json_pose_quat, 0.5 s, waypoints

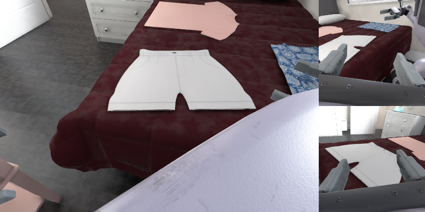R 221 -469 207, 98 16 -7, 17 -93 33, 94. L 348 104 219, -5 -100 -7, -96 7 -26, 94. Camera 125 -43 467, 56 -36 -74, -54 -84 0
{"right": {"position": [0.221, -0.469, 0.207], "rotation": [0.060, 0.709, 0.181, 0.679], "gripper": 0.094}, "left": {"position": [0.348, 0.104, 0.219], "rotation": [0.429, 0.429, -0.592, 0.530], "gripper": 0.094}}

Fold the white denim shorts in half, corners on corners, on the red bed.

{"right": {"position": [0.304, -0.429, 0.197], "rotation": [0.144, 0.598, 0.403, 0.677]}}
